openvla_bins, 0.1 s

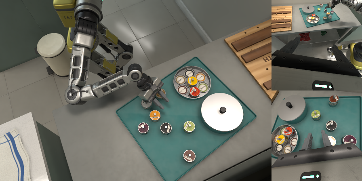R 129 59 1096, 63 65 42, -57 76 -30, 32. L 98 -650 1184, 21 96 16, -97 18 15, 110. Camera 1142, -9 -43 -90

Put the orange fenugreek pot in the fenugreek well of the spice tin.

119 135 130 128 130 132 73 128 128 128 128 128 128 255
